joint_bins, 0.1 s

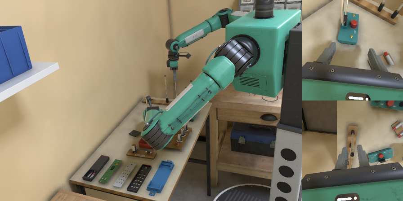R joints 89 31 -105 91 -92 74 -152, 623 -144 196, 1 -1 -100, -53 85 -1, 23. L joints 37 44 -70 96 -133 20 5, 609 119 54, 54 -62 -57, -75 -66 0, 79. Torso joints 758. Base. Camera -338 1208 887, 59 -67 -45, -78 -61 -11

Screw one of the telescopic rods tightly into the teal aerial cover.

128 127 126 127 128 126 128 54 128 128 127 127 128 127 127 183 130 128 128 128
